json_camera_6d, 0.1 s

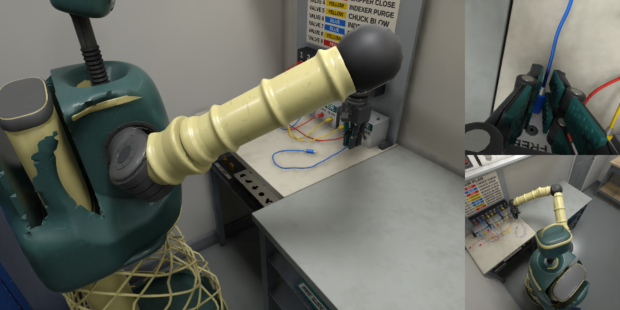R 414 -48 1204, 9 82 56, -48 -46 75, 12. Base. Camera 1585, -9 -83 -56
{"arm": {"position": [0.414, -0.048, 1.204], "rotation": [-0.871, 0.337, -0.357, -0.483, -0.456, 0.747], "gripper": 0.012}, "base": [0.000, 0.000, 0.000]}

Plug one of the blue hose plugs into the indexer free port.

{"arm": {"position": [0.424, -0.054, 1.212], "rotation": [-0.871, 0.337, -0.358, -0.484, -0.456, 0.747], "gripper": 0.000}, "base": [0.000, 0.000, 0.000]}
